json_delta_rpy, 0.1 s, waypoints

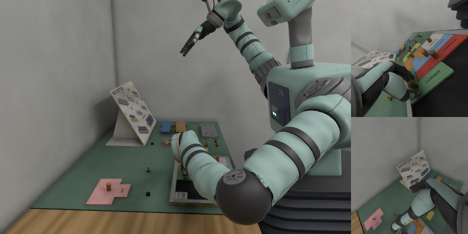R 404 -129 451, 52 50 -70, 39 -86 -33, 81, tips 13 -10 103, 18 89 104, 3 90 105. L 411 0 32, 5 -22 -97, -9 97 -23, 25, tips 12 -21 104, 20 -58 105, 5 -59 105. Base. Camera 396 784 433, 6 -97 -25, -100 -6 0

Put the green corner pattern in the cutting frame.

{"right": {"position": {"x": 0.3, "y": 0.1, "z": -0.2}, "rotation": {"roll": 0.1, "pitch": -0.1, "yaw": 0.1}}, "left": {"position": {"x": 0.6, "y": -0.2, "z": -0.9}, "rotation": {"roll": 0.1, "pitch": 0.1, "yaw": -0.2}, "grip": 0.39, "thumb": {"thumb_x": 1.0, "thumb_y": 5.0, "thumb_z": 0.0}, "index": {"index_x": 0.0, "index_y": -0.8, "index_z": 0.0}, "middle": {"middle_x": 0.0, "middle_y": -1.0, "middle_z": 0.1}}, "base": {"forward": 0.0, "left": 0.1, "turn_left": 0.0}}
